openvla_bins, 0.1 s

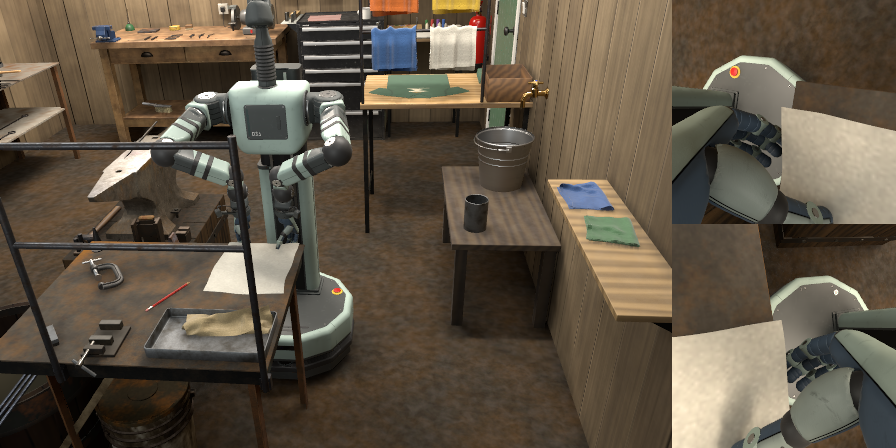R -313 81 2018, 32 94 -12, -28 22 93, 65, tips 13 -6 105, 18 73 106, 4 71 105, -10 71 102. L -176 82 2003, -35 94 -2, -50 -21 -84, 59, tips 13 -2 105, 17 -73 106, 4 -74 105, -11 -72 102. Base. Camera 1724, -4 -88 -47

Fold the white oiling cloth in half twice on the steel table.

128 128 129 124 129 126 164 128 135 129 128 124 128 128 125 128 128 128 128 128 128 129 125 126 131 150 128 128 128 128 129 128 128 129 128 128 129 128 128 128 128
